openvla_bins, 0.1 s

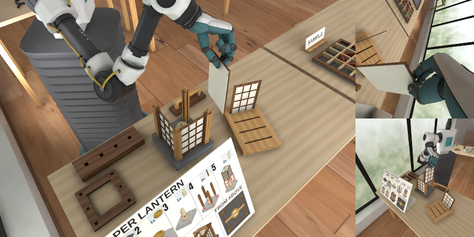R 111 -146 663, 28 88 39, 87 -40 29, 0, tips 17 42 122, 21 57 124, 4 56 122, -10 41 66, -21 39 59. Base. Camera 833, -3 -61 -79

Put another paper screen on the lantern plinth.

118 124 132 128 120 121 0 128 128 128 128 128 128 128 128 128 128 128 128 128 128 128 128 128 128
